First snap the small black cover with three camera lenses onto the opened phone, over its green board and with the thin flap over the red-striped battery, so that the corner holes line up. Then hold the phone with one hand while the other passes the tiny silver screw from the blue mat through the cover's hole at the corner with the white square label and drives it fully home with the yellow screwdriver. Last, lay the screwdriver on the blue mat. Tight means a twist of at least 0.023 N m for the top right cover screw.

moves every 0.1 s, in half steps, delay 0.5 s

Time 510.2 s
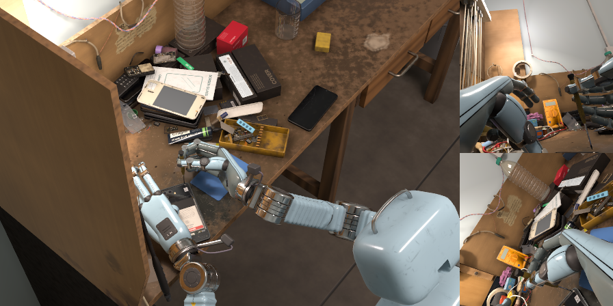C552 R472822495401495484483528594004t517576627i524594624m507600628r489608623l472611606e572865481 L457831481489560580560568457108t515470626i525345628m506345627r491437572l479439562e489860359

R496500510500444500500e533442546
R494498511500444500500e507448530
R493498513500446500500e474460508
R493496510501446501500e445466492
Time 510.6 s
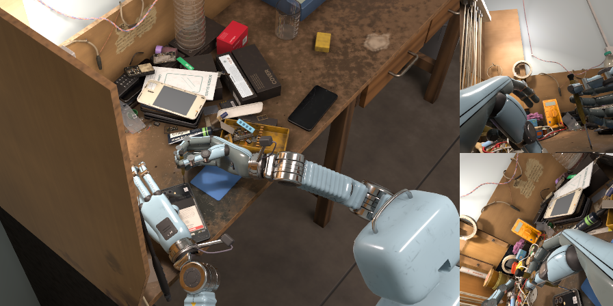C552 R471822495417495444446529579004t517576627i524594624m507600628r489608623l472611606e586862493 L457831481489560579560568457108t515470626i525345628m506345627r491437572l479439562e490860358

R491496506501446501500
R492498500500456500500
R494498497501466501500
R497502500501482501500
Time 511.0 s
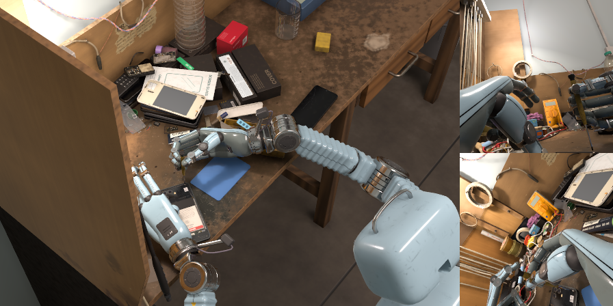C552 R471822495447495415418529549004t517576627i524594624m507600628r489608623l472611606e593852502 L457831481489560579560568457108t515470626i525345628m506345627r491437572l479439562e490860358

hold
R500502500
R500502500501502499500
hold
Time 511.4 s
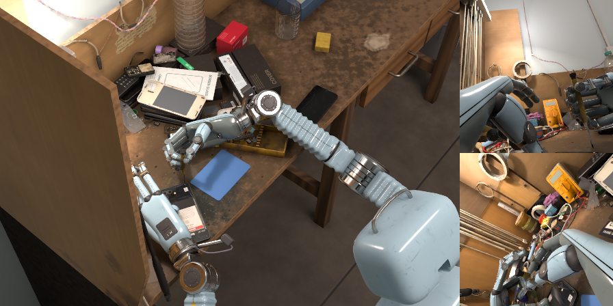C552 R471821495482494402405529516004t517576627i524594624m507600628r489608623l472611606e579842500 L457832481489560579560568457108t515470626i525345628m506345627r491437572l479439562e490860358

hold
R500500500499500499500
hold
hold
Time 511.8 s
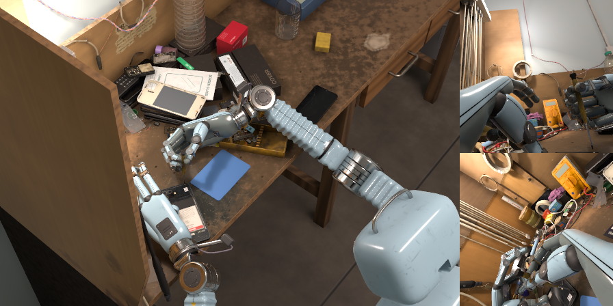C552 R471822495487495401405528511004t517576627i524594624m507600628r489608623l472611606e574838498 L457832481489560579560568457108t515470626i525345628m506345627r491437572l479439562e490860358

R500500497
hold
hold
hold
R500502500
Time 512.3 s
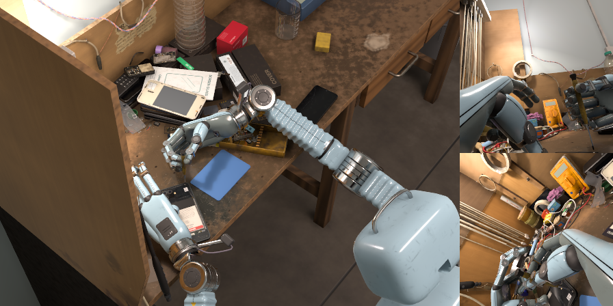C552 R471822495486495401405529511004t517576627i524594624m507600628r489608623l472611606e574838498 L457832481489560579560568457108t515470626i525345628m506345627r491437572l479439562e490860358

R500504500
R500504500
R500502500
R500504500
R500506500500502500500
R503506500500510500500
